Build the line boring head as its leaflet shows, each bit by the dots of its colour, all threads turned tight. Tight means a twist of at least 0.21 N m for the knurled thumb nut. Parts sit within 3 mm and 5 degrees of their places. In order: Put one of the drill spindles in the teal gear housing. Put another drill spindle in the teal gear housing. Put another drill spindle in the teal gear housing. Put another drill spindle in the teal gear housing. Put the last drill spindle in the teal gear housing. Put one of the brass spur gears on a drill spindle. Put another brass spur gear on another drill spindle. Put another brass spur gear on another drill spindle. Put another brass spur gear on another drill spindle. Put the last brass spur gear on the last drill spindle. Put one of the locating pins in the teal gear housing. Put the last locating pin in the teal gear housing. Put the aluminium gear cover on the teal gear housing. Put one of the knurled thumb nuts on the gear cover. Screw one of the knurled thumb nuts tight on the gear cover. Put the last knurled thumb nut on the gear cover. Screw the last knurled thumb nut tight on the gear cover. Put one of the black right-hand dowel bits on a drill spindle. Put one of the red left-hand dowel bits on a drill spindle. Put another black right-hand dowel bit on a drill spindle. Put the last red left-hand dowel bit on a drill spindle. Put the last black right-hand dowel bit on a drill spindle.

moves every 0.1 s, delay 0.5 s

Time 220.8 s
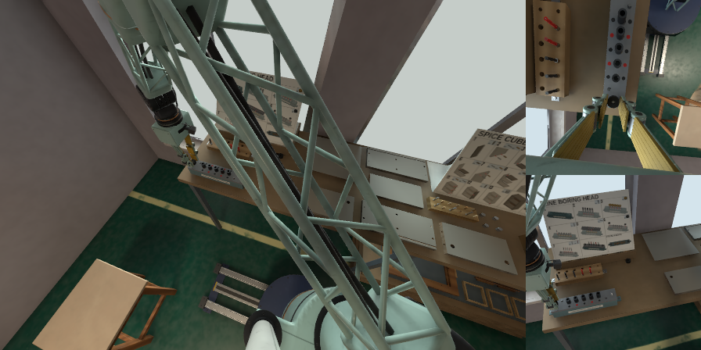C557 R417673384500600500457500410028e468500325

R499499500500500500510
hold
hold
hold
R501501500500492500500
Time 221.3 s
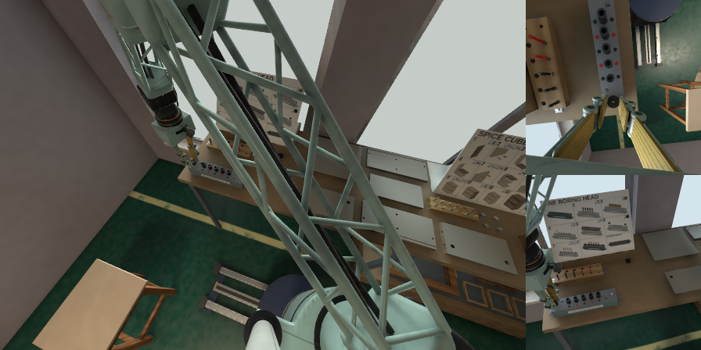C557 R418673384500600500444500417028e468499325

R501500500500476500500
R500500500500464500500
R500500500500460500500
R500500500500460500500
R500500500500461500500
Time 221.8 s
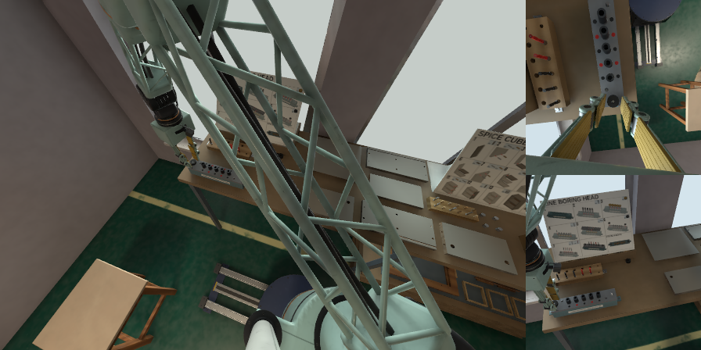C557 R417673384500600500444500417039e468499325

R500500500500461500500
R500500500500460500500
R500500500500461500500
R500500500500461500500
R500500500500460500500
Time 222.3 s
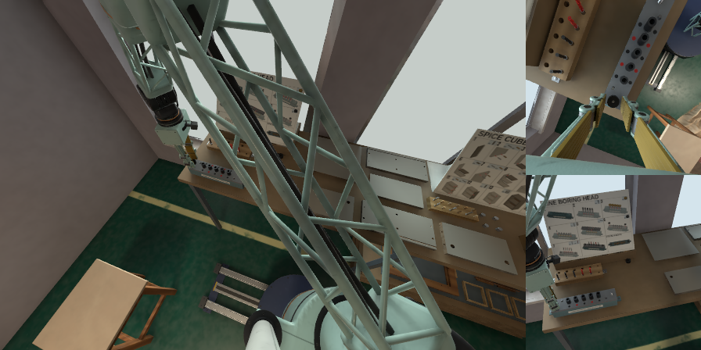C557 R417673384500600500504500400038e468499325

R500500500500460500500
R500500500500461500500
R500500500500461500500
R500500500500461500500
R500500500500460500500
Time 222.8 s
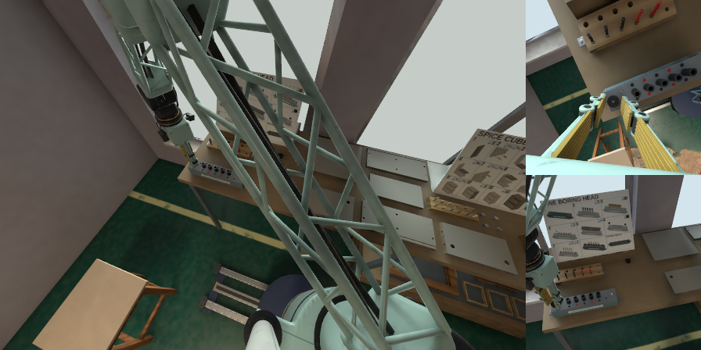C557 R417673384500600500571500430038e468499325

R500500500500460500500
R500500500500461500500
R500500500500461500500
R500500500500460500500
R500500500501461500500
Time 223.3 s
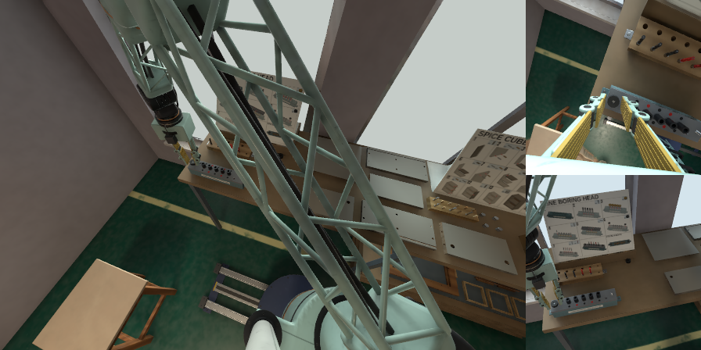C557 R417673384500600500600500498038e468499325

R500500500501461500500
R500500500500460500500
R500500500500460500500
R500500500500461500500
R500500500500461500500
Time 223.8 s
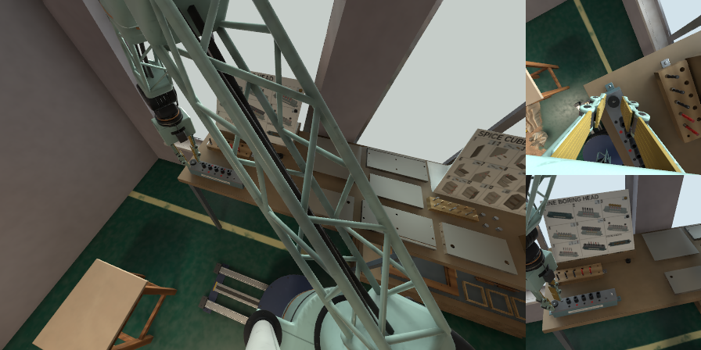C557 R417673384500600500573500568038e468500326

R500500500500461500500
R500500500500462500500
R500500500500475500500
hold
hold
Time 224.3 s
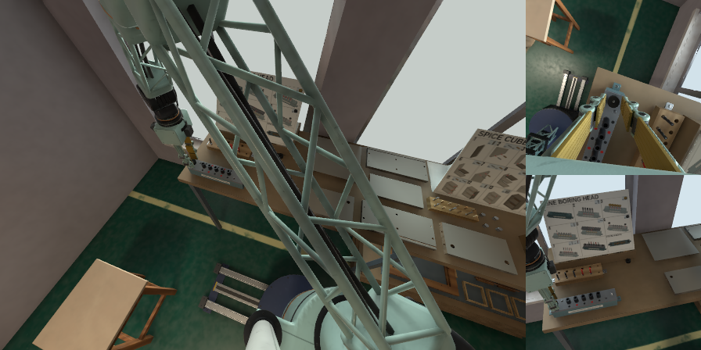C557 R417673384500600500506500600039e468499325

R500500500500501500462
R500500500
hold
hold
hold
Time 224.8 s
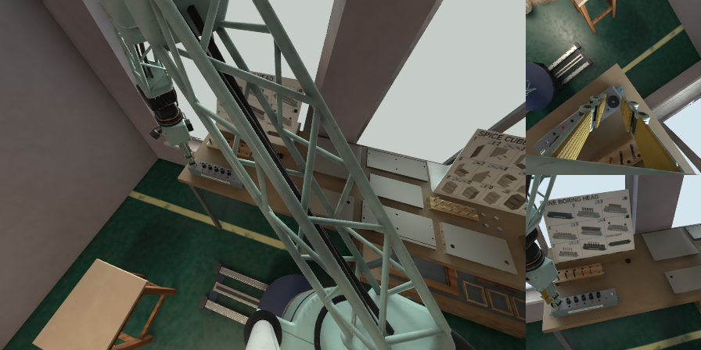C557 R417673384500600500455500589038e468499325

hold
R500500500500502500500
R500500500500515500500
R500500500500531500500
R500500500500539500500
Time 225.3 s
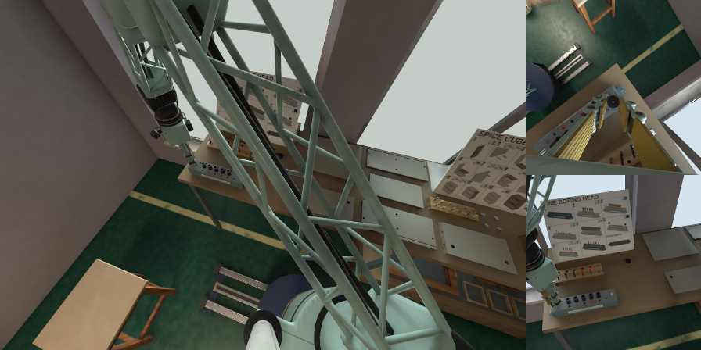C557 R417673384500600500456500590028e468499325

R500500499500540500500
R500500499500540500500
R500500499500540500500
R500500499500540500500
R500500499500540500500
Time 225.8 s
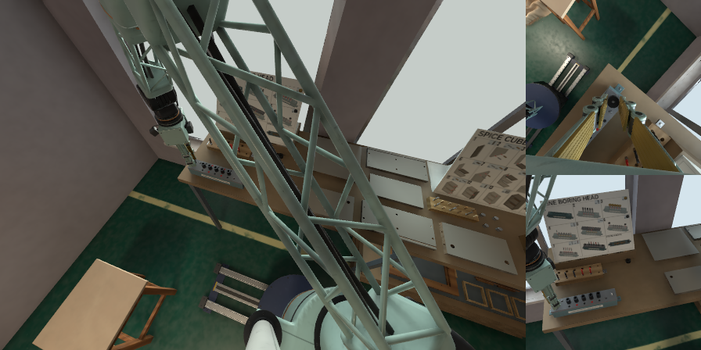C557 R417673384500600500486500599028e468499325

R500500499500540500500
R500500499500540500500
R500500499500540500500
R500500499499540500500
R500500499499540500500
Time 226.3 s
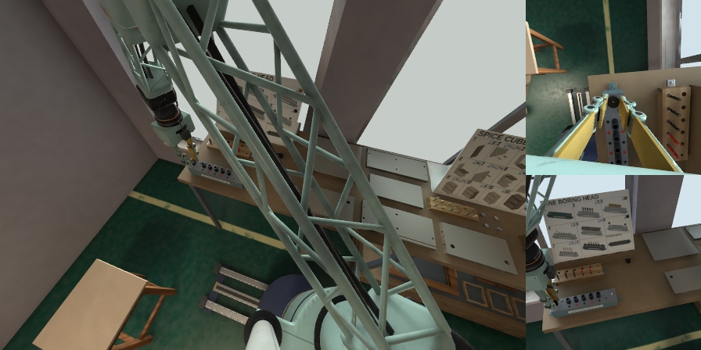C557 R417673384500600500559500581028e468499325

R500499499500540500500
R500499499500540500500
R500499499500540500500
R500499499499541501500
R500499499500541501500
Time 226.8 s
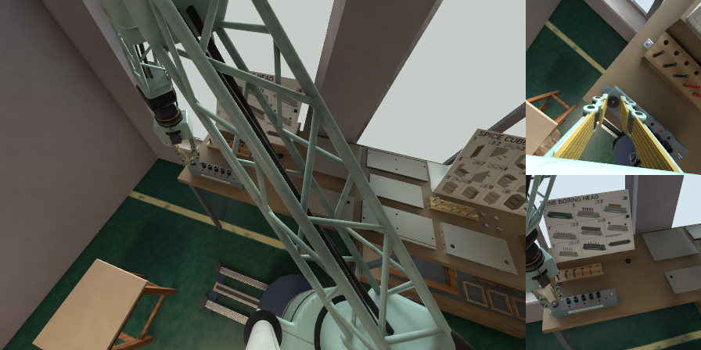C557 R417673384500600500599500517028e468500325

R500499500500540500500
R500500500500529500500
R500500500500512500500
hold
R500500500500500500500
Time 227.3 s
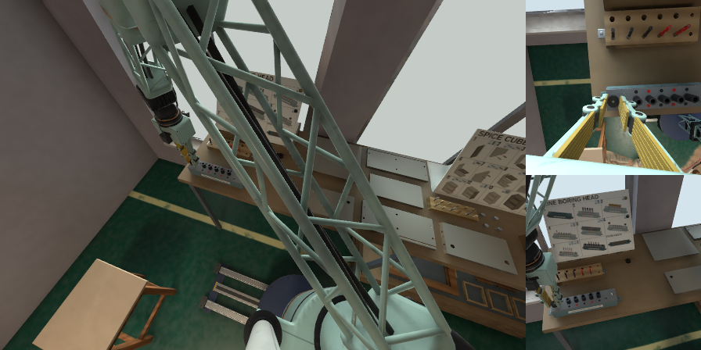C557 R417673384500600500583500444029e468499325

hold
R500500500500512500500
R500500500500528500500
R500500500500538500500
R500500500500541500500
R501500500500540500500
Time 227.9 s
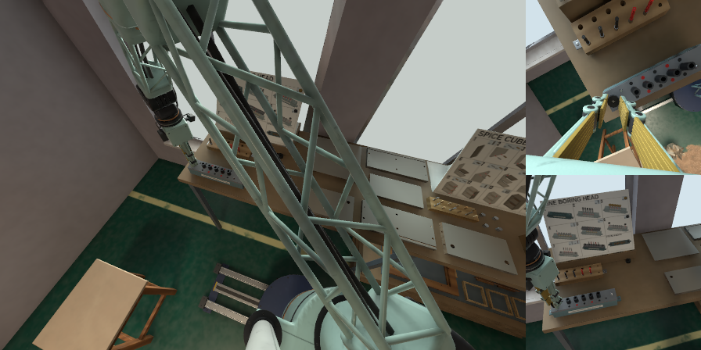C557 R417673384500600500560500420028e468499325

R501500500500531500500
R500500499500515500500
hold
hold
R500500500500501500511
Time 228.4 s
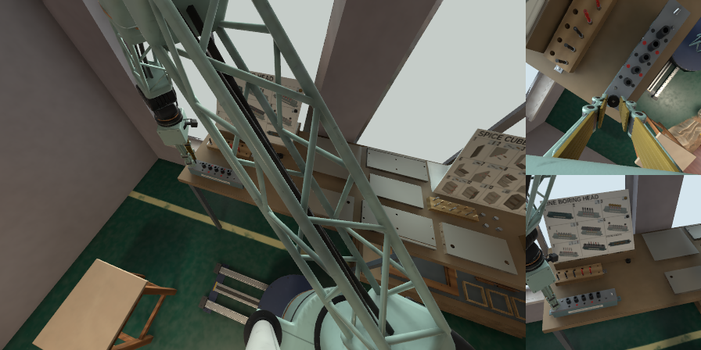C557 R417673384500600500506500400029e468499325

hold
hold
hold
R500498500
R500489500
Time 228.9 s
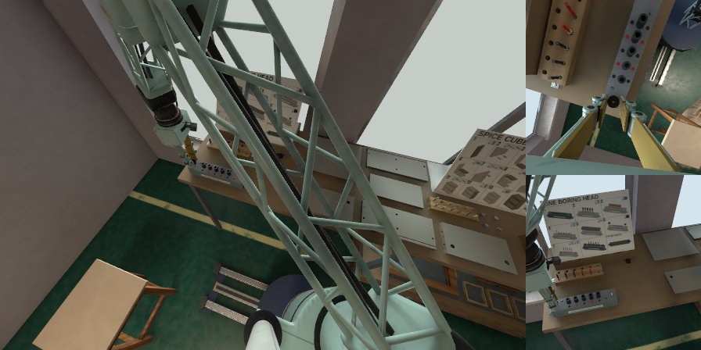C557 R417673384500600501486501401029e468499325

R502480500500499500504
R510474502499496500500
R521476505499492500500
R535488507499487500500
R545500508500483500500
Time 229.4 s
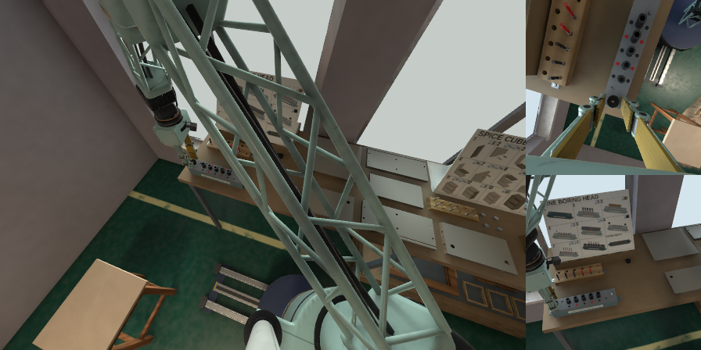C557 R417672384500600500485500401040e468499325

R550506511500481500500
R552506511499481499500
R551506510500481499500
R551507510500481499500
R552506510500481499500
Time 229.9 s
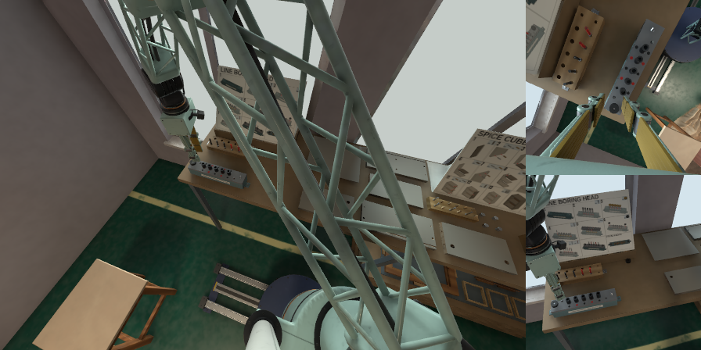C557 R429662386500600500501500400044e476491323

R552507511500481498500
R552507510500481498500
R551507510500481498500
R552507510500481499500
R551507510500481499500
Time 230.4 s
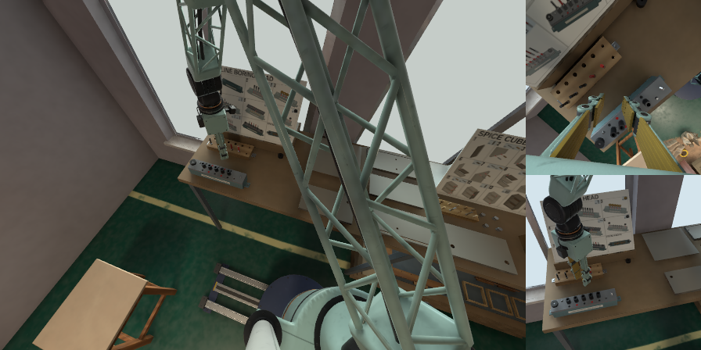C557 R457666392498600500537501407044e492487330

R551506510501481498500
R551506510501481498500
R551507510500481498500
R551508511500482498500
R548513510500482499500
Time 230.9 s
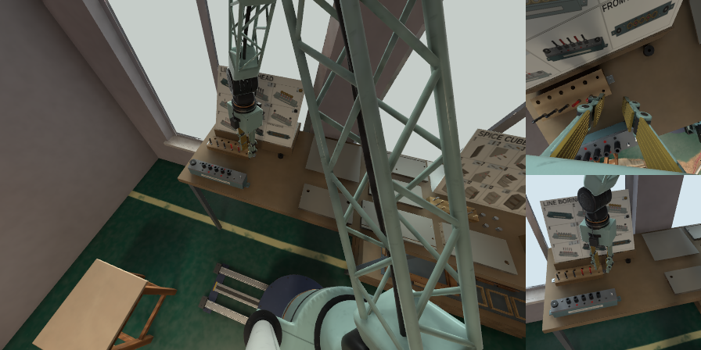C557 R485670397498600500568501427044e508486337

R542518508501484499500
R528521506501490498500
R513518503501496498500
R504511501
R500504500
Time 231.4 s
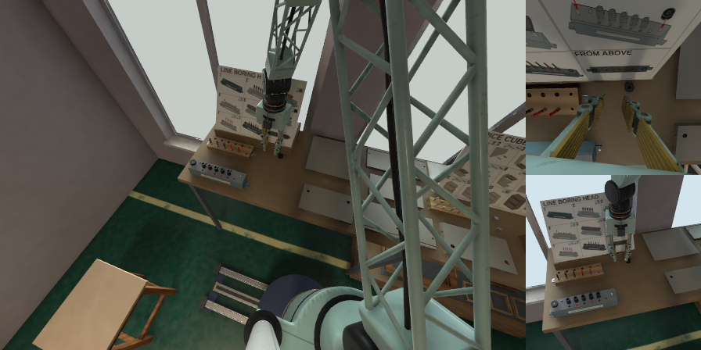C557 R513674403499600500590501456044e526487344

hold
R499500500500499499500
R500500500
hold
hold
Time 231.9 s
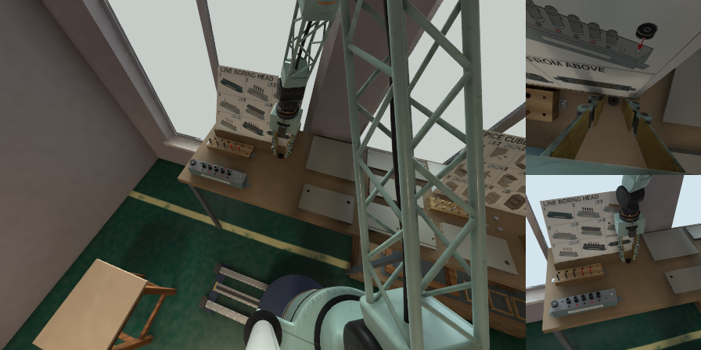C557 R524682405499600500595501468044e533493351

hold
R500505500
R500510500
R500512500
R501510500500500500460
R501506500500500500460
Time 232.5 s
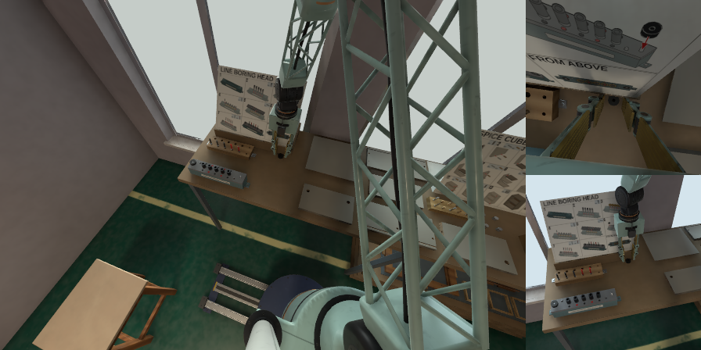C557 R523682405500600500595500469044e533493351

R500502500501500500460
R499499499501500500463
hold
hold
R500498501
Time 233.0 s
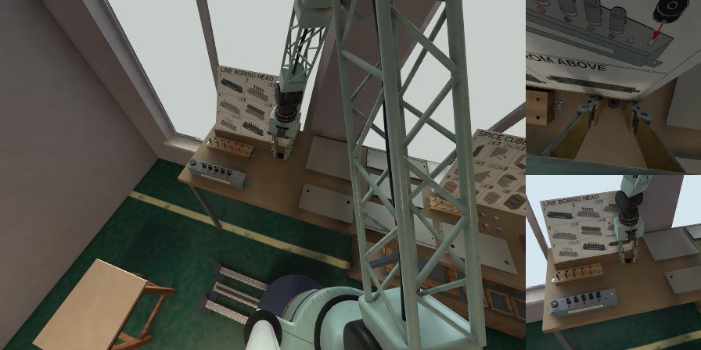C557 R524687405500600500595500469042e532497353

R500489501
R500478500
R499467497499496500500
R496464496499491500500
R494470494499486500500
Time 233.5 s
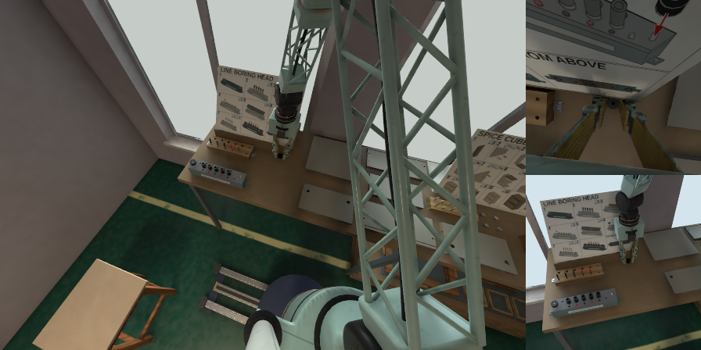C557 R523687405500600500595500469029e532497353

R492480493499483500500
R489486491499476500500
R486488488499470500500
R484491487500466500500
R484493487499464500500
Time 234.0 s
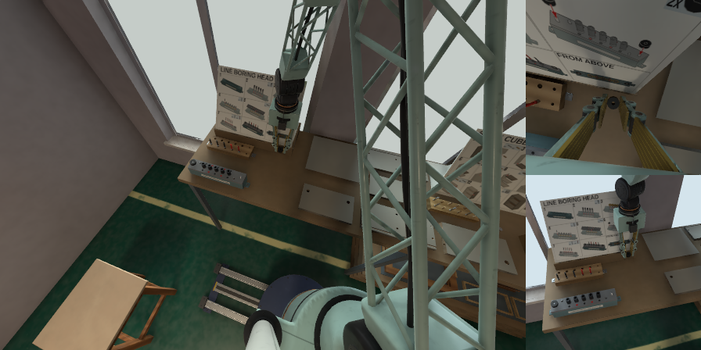C557 R522672404500600501597500477029e533487346

R484496486499464500500
R483499486499463500500
R483500486499463500500
R483499486499463500500
R483499486500463501500
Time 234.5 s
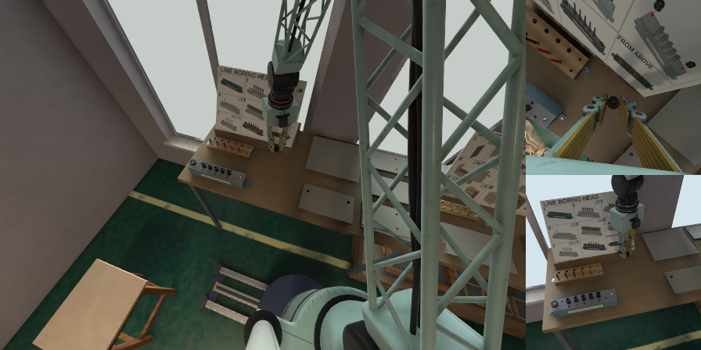C557 R515665398500600501595500531029e529480338

R483499486500463501500
R483499486499463501500
R484499485499464500500
R484500485499463500500
R483500486499463501500
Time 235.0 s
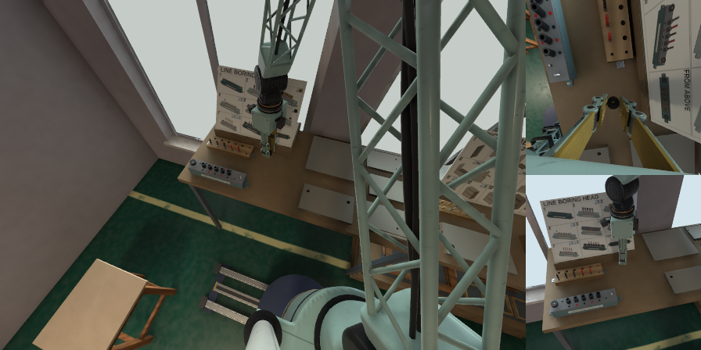C557 R506665391501600500552499585029e523478334

R483499487499463501500
R483499486499463500500
R484499485500464500500
R483500486500463501500
R483499486499463501500
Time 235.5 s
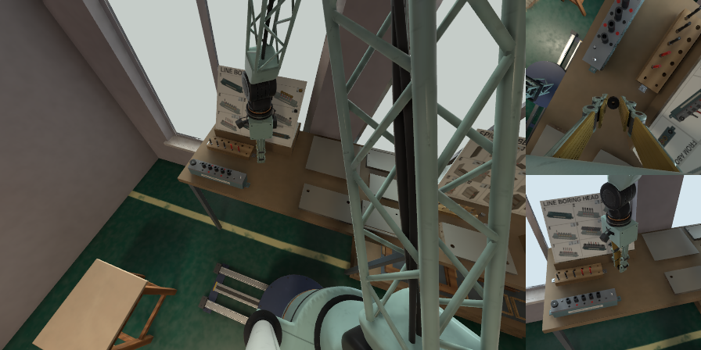C557 R497664383501600501483500599029e517476330

R483499486499463501500
R484500486499464500500
R484502486500463500500
R483504486499463501500
R484506486499465501500
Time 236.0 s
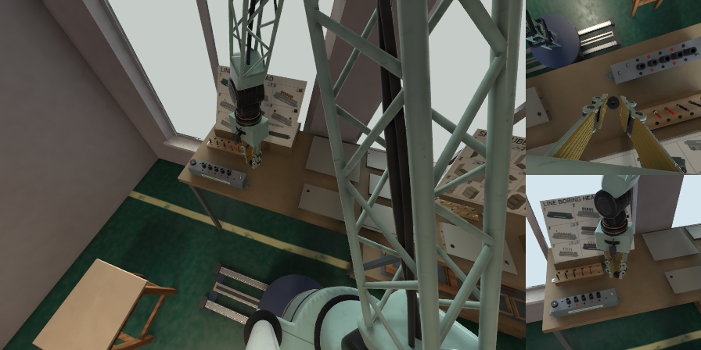C557 R488664375500600501423500564029e510475326

R487510489499472501500
R491513493500480501500
R495509497500490501500
hold
hold
